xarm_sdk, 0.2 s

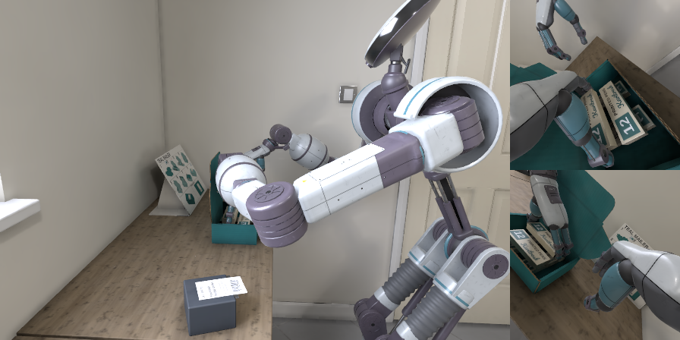R 557 -439 925, 17 -2 -99, 96 25 16, 61, tips 22 17 154, 30 99 154, 6 99 154. L 622 -229 849, 17 -2 -99, 10 100 -1, 119, tips 23 27 144, 30 -135 149, 6 -133 154. Base. Camera 575 1047 1333, -3 -97 -24, -100 3 1
right.set_servo_cartesian([557.5, -438.6, 924.6, 170.7, 3.4, 104.0])
right.set_gripper_position(439)
right.move_thumb(21.8, 16.9, 153.6)
right.move_index(29.7, 99.1, 154.5)
right.move_middle(6.2, 98.6, 154.4)
left.set_servo_cartesian([622.1, -229.4, 848.8, -179.7, 9.7, 174.6])
left.set_gripper_position(850)
left.move_thumb(22.6, 26.6, 144.0)
left.move_index(30.2, -135.3, 149.5)
left.move_middle(5.9, -132.5, 154.2)
base.move(0.0, 0.0, 0.0)

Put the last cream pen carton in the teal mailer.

right.set_servo_cartesian([557.3, -438.7, 924.7, 170.7, 3.4, 104.0])
right.set_gripper_position(441)
right.move_thumb(21.9, 17.0, 153.6)
right.move_index(29.8, 98.9, 154.5)
right.move_middle(6.2, 98.5, 154.4)
left.set_servo_cartesian([622.4, -229.3, 827.1, -179.6, 9.8, 174.7])
left.move_thumb(20.9, 25.6, 144.2)
left.move_index(30.0, -132.9, 150.3)
left.move_middle(6.4, -123.5, 155.5)
base.move(0.1, 0.0, 0.0)
